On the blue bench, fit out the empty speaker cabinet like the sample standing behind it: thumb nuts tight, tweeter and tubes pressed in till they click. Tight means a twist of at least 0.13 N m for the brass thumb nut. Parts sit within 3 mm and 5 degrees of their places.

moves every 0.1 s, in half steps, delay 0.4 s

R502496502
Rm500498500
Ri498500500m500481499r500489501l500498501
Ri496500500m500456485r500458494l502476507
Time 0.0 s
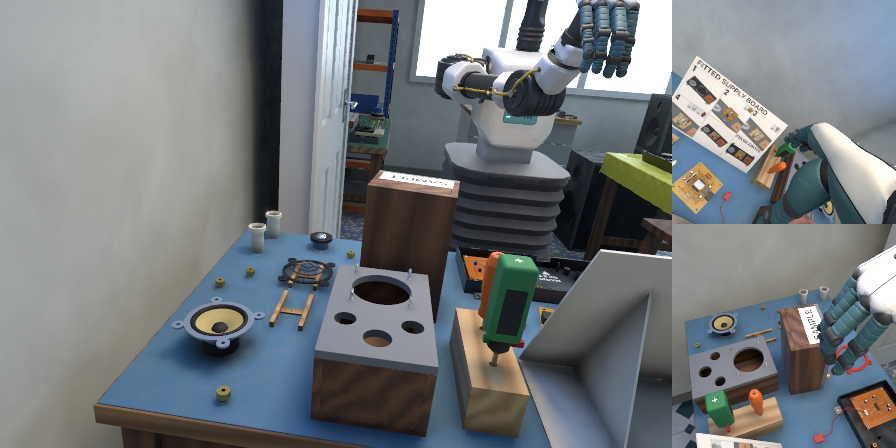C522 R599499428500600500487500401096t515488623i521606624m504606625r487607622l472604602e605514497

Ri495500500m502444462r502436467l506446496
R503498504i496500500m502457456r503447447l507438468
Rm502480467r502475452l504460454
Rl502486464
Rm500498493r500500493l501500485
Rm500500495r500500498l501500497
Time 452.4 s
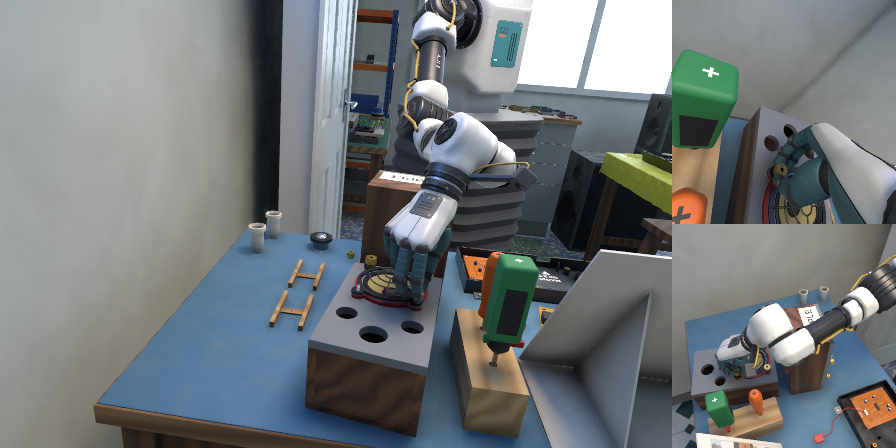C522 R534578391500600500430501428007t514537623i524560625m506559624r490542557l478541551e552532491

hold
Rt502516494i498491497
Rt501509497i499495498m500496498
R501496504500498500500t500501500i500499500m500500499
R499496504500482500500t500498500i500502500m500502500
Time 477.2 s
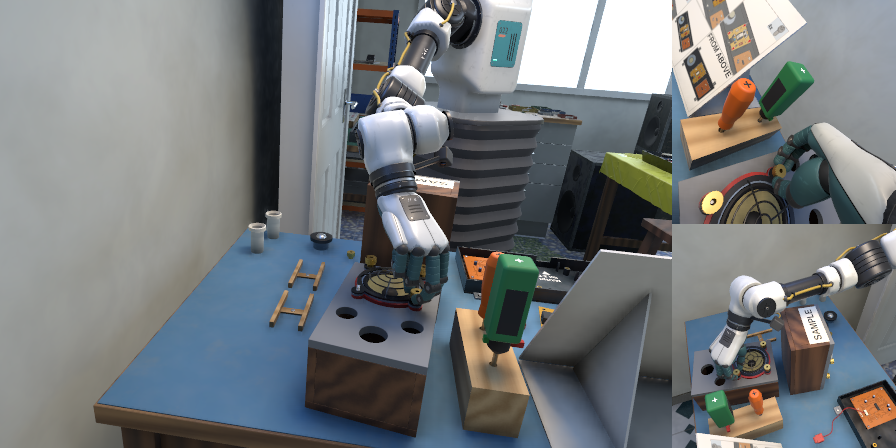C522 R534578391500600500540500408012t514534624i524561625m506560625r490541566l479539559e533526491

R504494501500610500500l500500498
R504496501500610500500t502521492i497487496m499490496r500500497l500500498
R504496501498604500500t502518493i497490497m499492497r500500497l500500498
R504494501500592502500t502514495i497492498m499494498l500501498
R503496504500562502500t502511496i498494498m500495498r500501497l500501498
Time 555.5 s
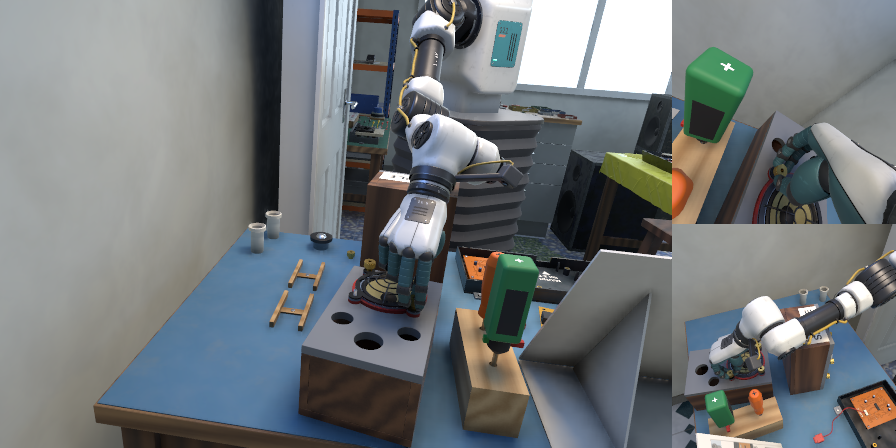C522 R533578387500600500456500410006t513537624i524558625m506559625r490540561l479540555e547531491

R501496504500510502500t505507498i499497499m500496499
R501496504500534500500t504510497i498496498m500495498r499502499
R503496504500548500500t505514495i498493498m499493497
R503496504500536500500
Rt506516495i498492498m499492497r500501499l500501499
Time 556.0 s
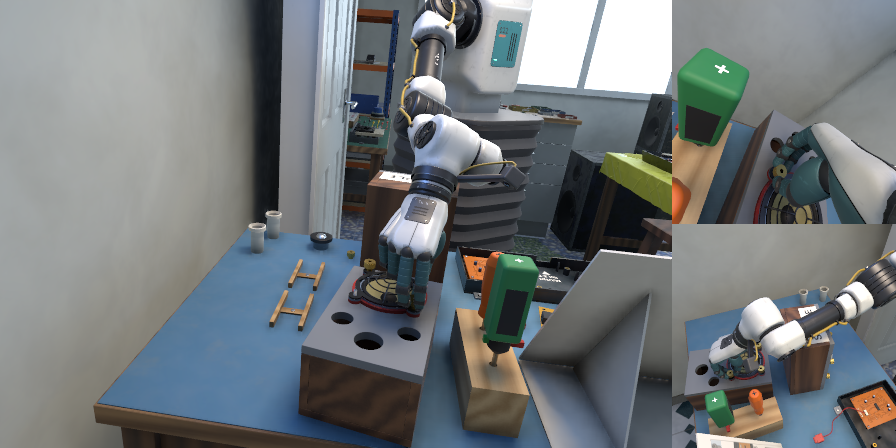C522 R533578387500600500454500411008t514535624i525558625m507559625r490541557l479541552e548531490

Rm500491496
Rm500492496
R501496504500502500500t506514496i498493497m500493497
R501496504500520500500t506512496m500494497
R501496504500542500500t506511497i498494498m500495498
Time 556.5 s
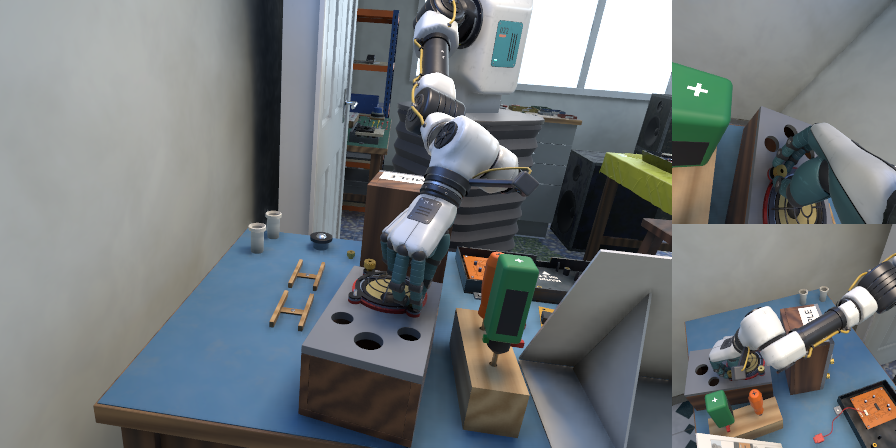C522 R533578387500600500435500424008t513536624i525558626m506559625r490542556l478542551e553528487

R501496504500540500500
hold
hold
Rt506511497i498495498
Rt506510497
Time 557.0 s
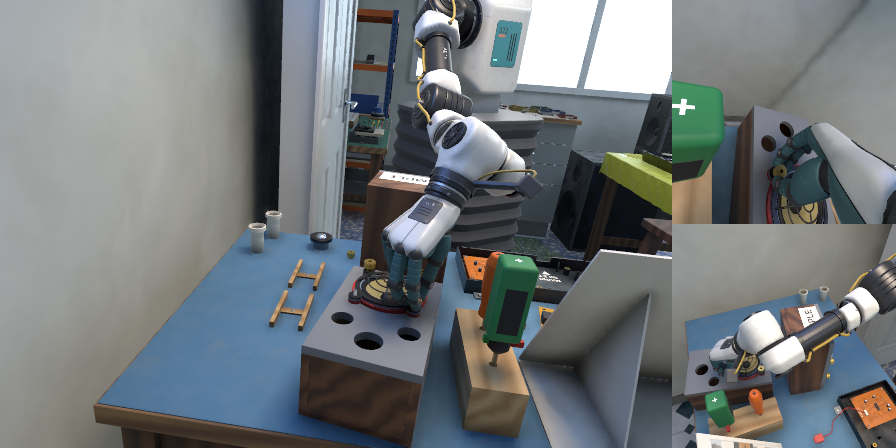C522 R533578387501600500423500436008t514535624i524558625m506559625r490543556l478542551e556526485

Rt504506498i499497499m500497499
Rt500501500i500499500m500499500
Rt499498500i500501500m500502500
Rt500496500i500504500m500504500
R501496504500498500500t500495500i500506500m500506500r500499501l500499501
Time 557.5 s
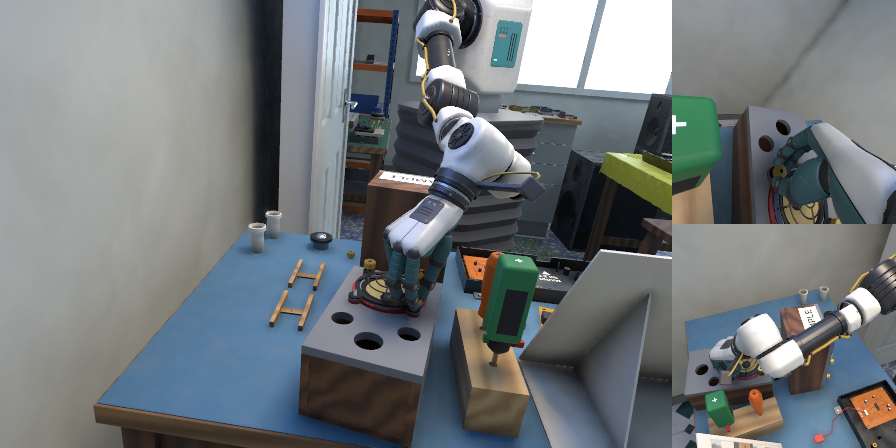C522 R533578387500600500420500440009t515535624i524558625m506559625r490543556l478542551e558523483

Rt501496500i499506500m500506500r500497503l500500503
R501496504500486500500t501498500i499503500m500502500r500498506l500499504
R501494504500458500500r500499504l501498506
R499494506500430500500i500499500r500500503
R499494506498410500500r500500502l500499502
R499496504498402500500r500500502l500500502
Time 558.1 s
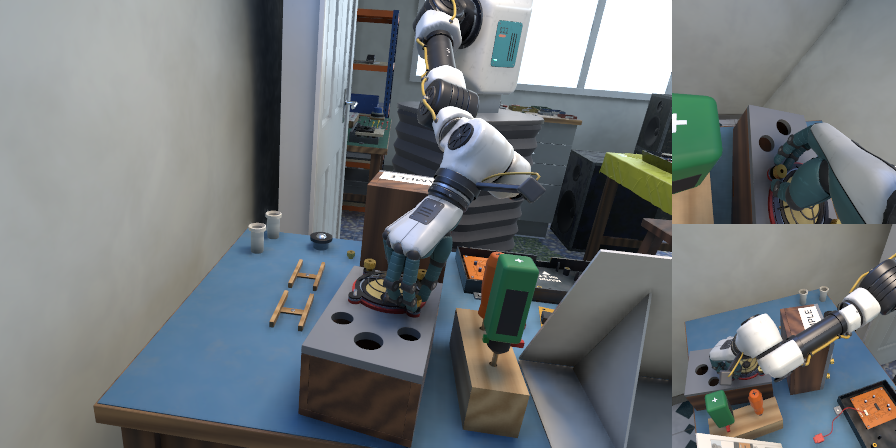C522 R533578387500600500421500439020t514529625i524564626m506564625r490541557l478542552e558523483

R500494502498406500500r500500502
R498494502500438500500r500500503l501499502
Rt497500500
R501500504500494498500
hold
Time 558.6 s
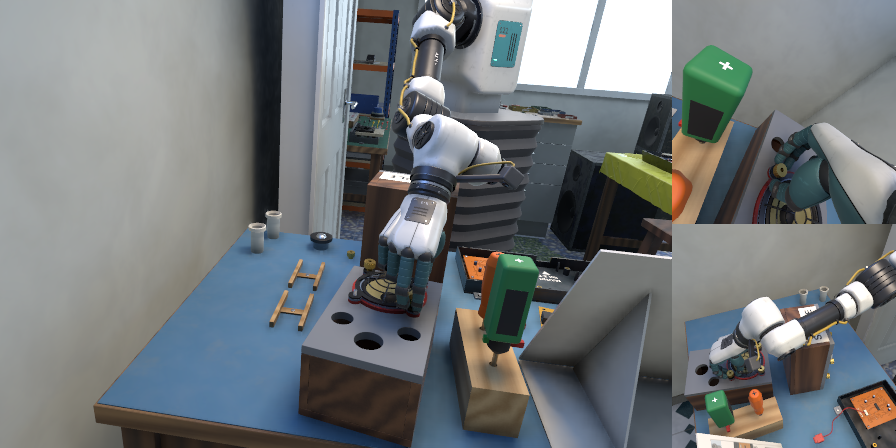C522 R533578387500600500464500407020t517529624i524564626m506564625r490540563l478540558e545532491

hold
Rt500499500
hold
hold
hold
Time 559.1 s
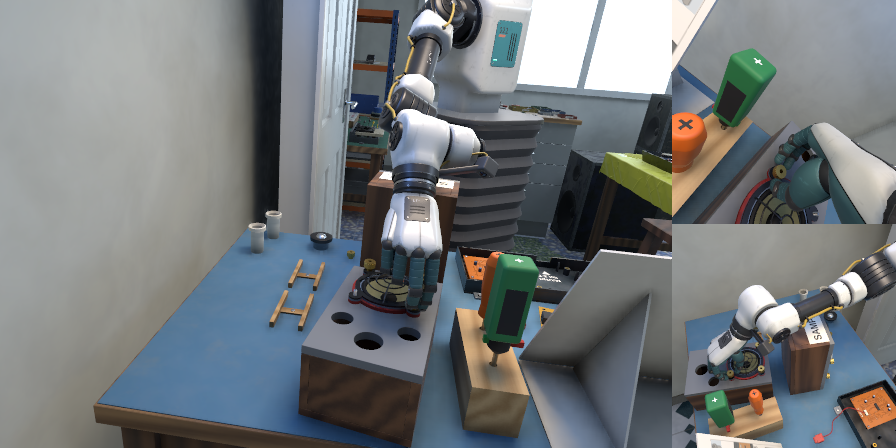C522 R533577387500600500492500400019t515530624i524564626m506564625r490540566l479539560e540530492

hold
hold
hold
hold
hold
hold
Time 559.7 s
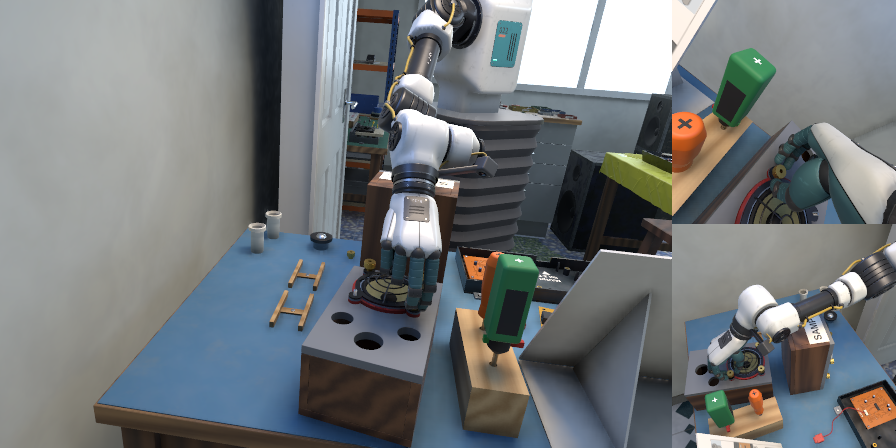C522 R533577387500600500492500400019t515530624i524564626m506564625r490540566l479539560e540530492

hold
hold
hold
hold
hold
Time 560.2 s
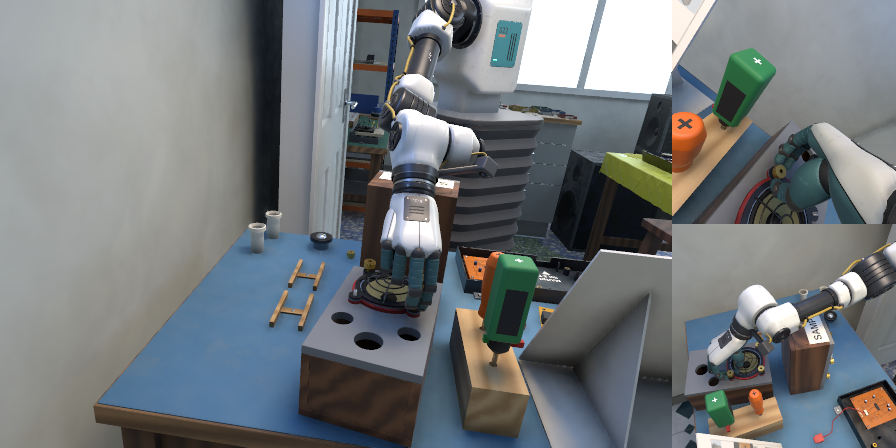C522 R533577387500600500492500400019t515530624i524564626m506564625r490540566l479539560e540530492

hold
hold
hold
hold
hold
hold
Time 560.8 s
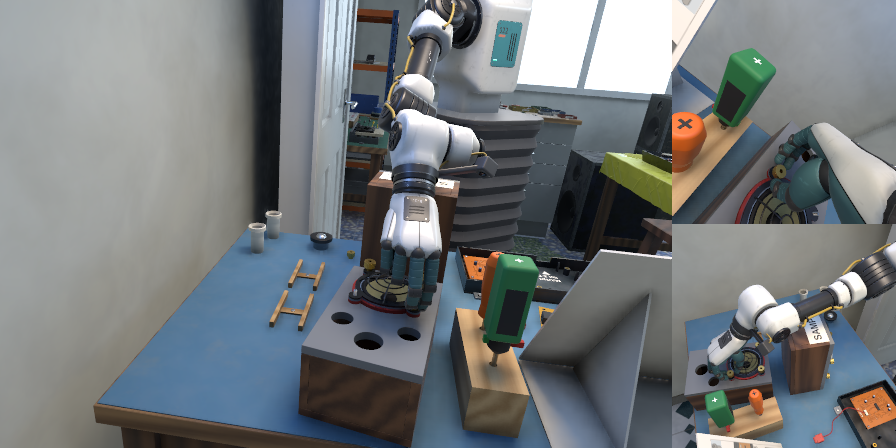C522 R533577387500600500492500400019t515530624i524564626m506564625r490540566l479539560e540530492

hold
hold
hold
hold
hold
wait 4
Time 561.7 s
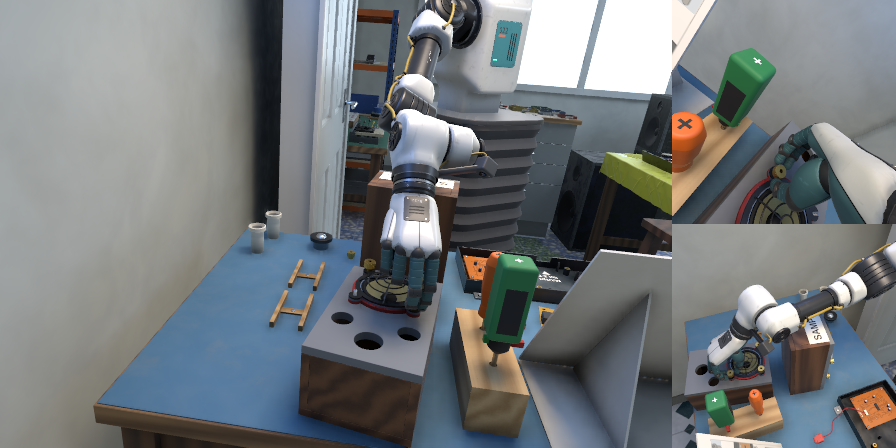C522 R533577387500600500492500400019t515530624i524564626m506564625r490540566l479539560e540530492

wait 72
R498500502500502500500t500503501i500494500m500495500
hold
Rt500504501i500494500m500495500
R499500504500502500500t500501499i500497499m500499499
R499500504500504500500t501514495i499492497m500493497r500500499l500501499
R499500504500510500500t502524490i497487495m499488495r500500497l501500497
R501498504500540500500t502524491i497486495
R503496504500570500500r500500497l501500497
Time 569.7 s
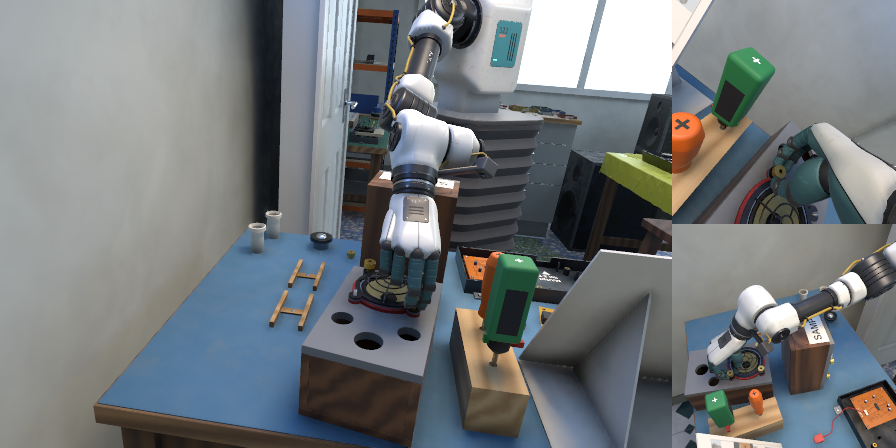C522 R532577387500600500491500400011t515533625i524559626m506560625r490540566l479539560e540530492

R502496502500564502500t503525490i497486495m500490495r500500497l501500497
R500496502500536502500t505523491i497487495
Rt507519493i497490496m500490495r500500497l500500498
R497496505500502500500t508515495i498493497m500492496r500500497l500500498
Rt508512496i498495498m500494497l500500498
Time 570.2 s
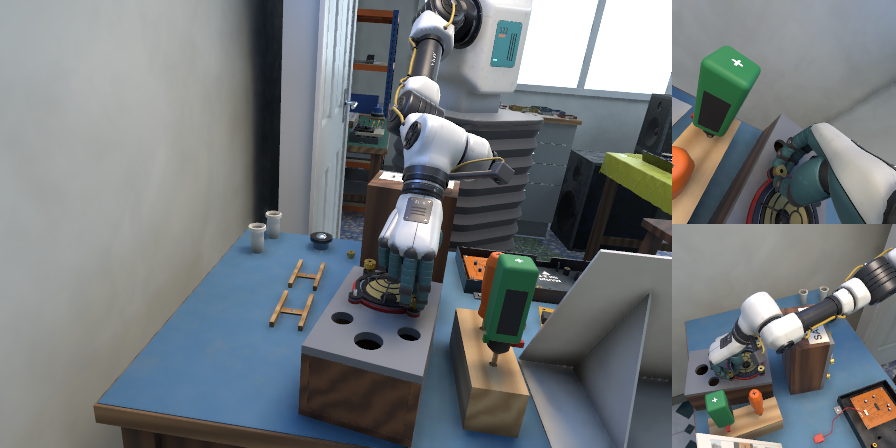C522 R533578387501600500463500407006t512536624i524557625m505558625r490540562l479539556e544531491

R499496504500510500500t508509498i498496499m500495498r500501498l500501498
R499496504500536500500
R499496504500550500500t508511497i498494498m500494498
R499496504500538500500r499501499l500501499
Rt508510498i498494498m500494498
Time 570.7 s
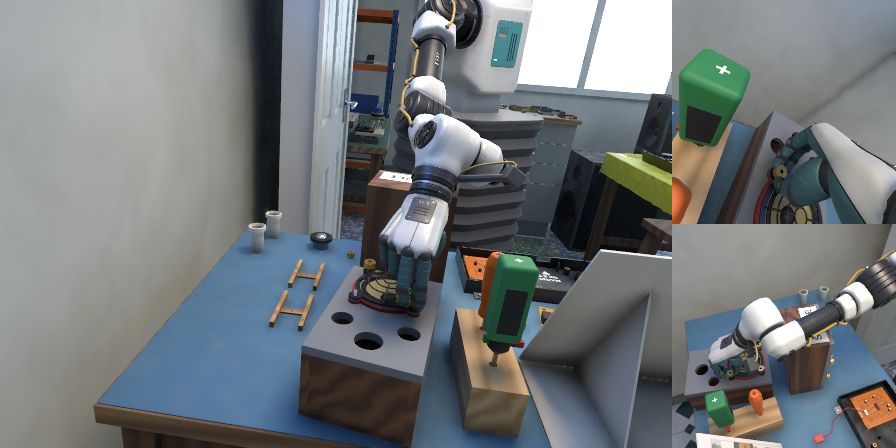C522 R533578387500600500454500411008t512535624i524557625m506559625r491540558l479539553e548531490

Rt507509498m500497499r499501499l500501499
Rt507508498m500499499r500502499
Rt506506498i499494498r500501500l500500501
Rt505505499i499495499m500500499r500501502
Ri499495498m500499500r500500503l501499502
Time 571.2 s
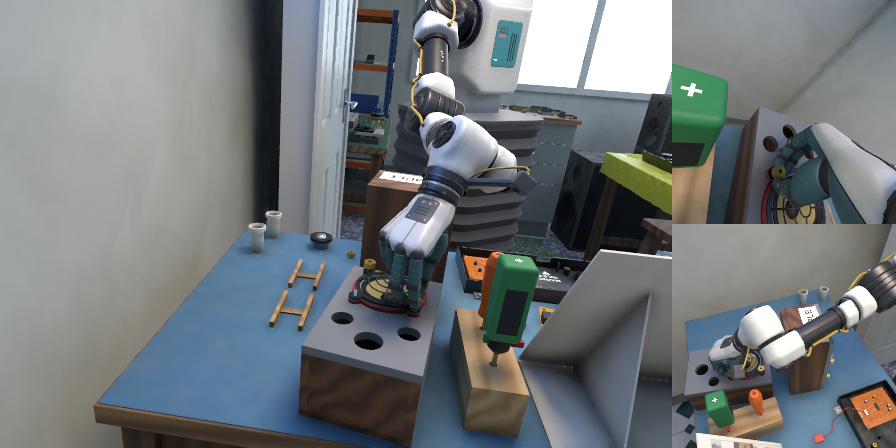C522 R532578387500600500434500425008t513534624i524558626m506557625r490541557l478541551e553528487

R504498501t507509498i498493498m500498500
Rt507511497i498492497m500497499r500500499l501500500
Rt507510498i498493498l500501499
Rt507508498m500498499
Rt506508498i498494498
R504498501500502500500t505506499i499495498m500499500
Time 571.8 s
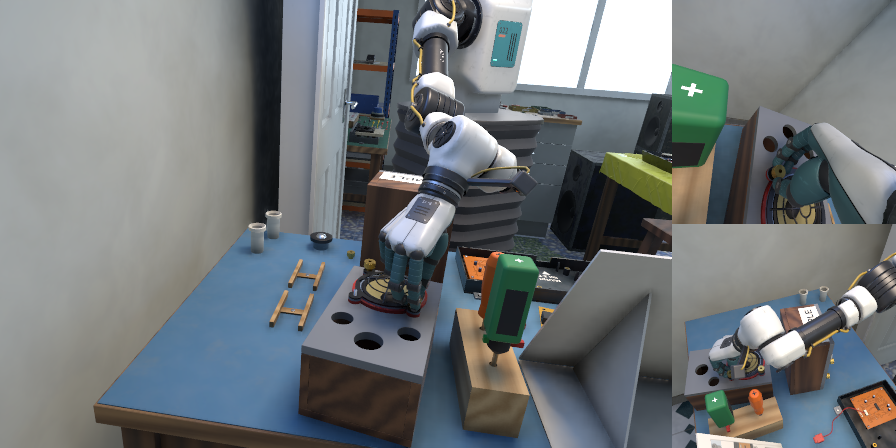C522 R532578387500600500434500425009t512534624i524558626m506557625r490542559l479540553e553528487

R504498501500518500500t505505499m499500500r500500501l500499501
R504498501500540500500r500499502l501499502
R505498503500540500500t505505499i499496499r500499503l501499503
Rt506507499m501499500
Rt504509498i499496499m501497499l500500501
R501496504t504509497i499495498r500501498l500501499
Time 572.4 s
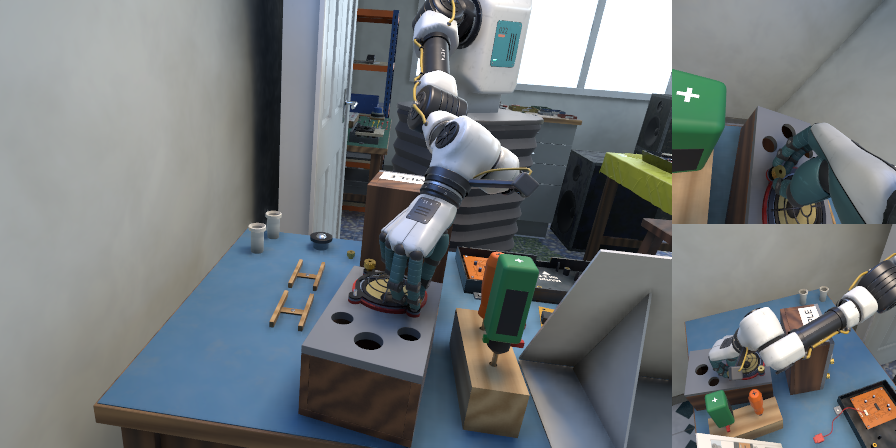C522 R532578387500600500429500429009t512533625i524558626m506557625r490542558l478541552e554527486

Rt503507498i499496499l500501498
Rt502505498i499497499m500498499
Rt501503499i499498499r500499500l501500500
Rt500501500i500499500m500499500r500499501l500499501
Rt500499500i500502500m500502500
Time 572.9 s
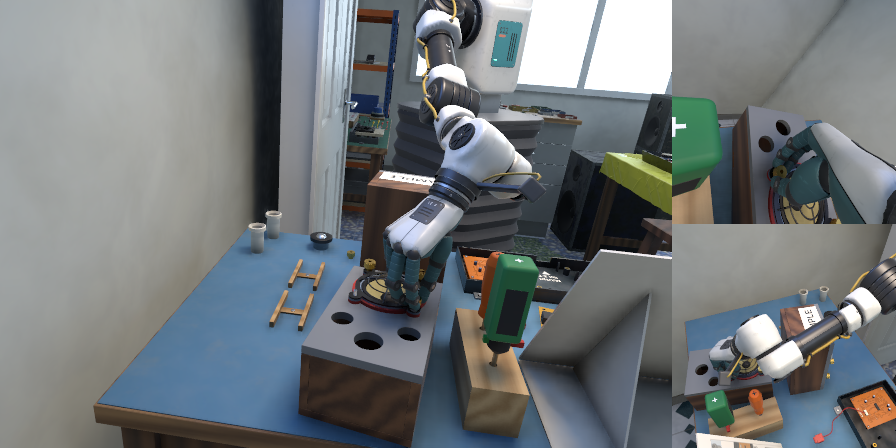C522 R533578387500600500420500440009t516534625i524557626m506558625r490542560l478541554e559523483

R503496504500498500500t500497500i500504500m500504500r500500501l500500501
Rt501495500i500508500m500507500r500500501l500500501
Rt500496500m500506501r500500502l500500502
R499496504500486500500t500499500i500504500m500504500
R499494506500458500500m501500500r500500502
R497494507500430500500i499499500m500499500r500500502l500500502
R497494507498414500500
